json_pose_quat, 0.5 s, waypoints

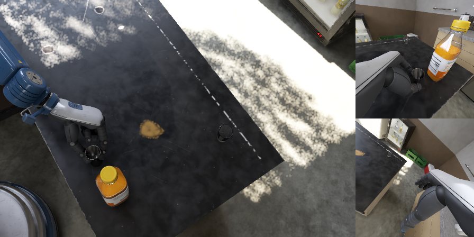R 579 -592 264, 0 0 -100, 100 0 0, 136, tips 21 -15 175, 30 148 177, 6 149 178, -18 150 173, -40 147 146. L 604 -120 45, -17 -61 -77, -96 26 0, 7, tips 22 -47 177, 22 -85 179, 9 -64 89, -14 -60 79, -31 -60 72. Camera 566 -449 987, 31 29 -90, 83 -55 11
{"right": {"position": [0.579, -0.592, 0.264], "rotation": [0.001, -0.707, -0.707, 0.000], "gripper": 0.136, "thumb": [0.021, -0.015, 0.175], "index": [0.030, 0.148, 0.177], "middle": [0.006, 0.149, 0.178], "ring": [-0.018, 0.150, 0.173], "little": [-0.040, 0.147, 0.146]}, "left": {"position": [0.604, -0.120, 0.045], "rotation": [0.266, 0.571, -0.749, 0.205], "gripper": 0.007, "thumb": [0.022, -0.047, 0.177], "index": [0.022, -0.085, 0.179], "middle": [0.009, -0.064, 0.089], "ring": [-0.014, -0.060, 0.079], "little": [-0.031, -0.060, 0.072]}}

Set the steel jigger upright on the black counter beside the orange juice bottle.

{"left": {"position": [0.604, -0.120, 0.044], "gripper": 0.021, "thumb": [0.021, -0.036, 0.177], "index": [0.021, -0.096, 0.178], "middle": [0.009, -0.064, 0.096], "ring": [-0.014, -0.058, 0.086], "little": [-0.031, -0.058, 0.078]}}
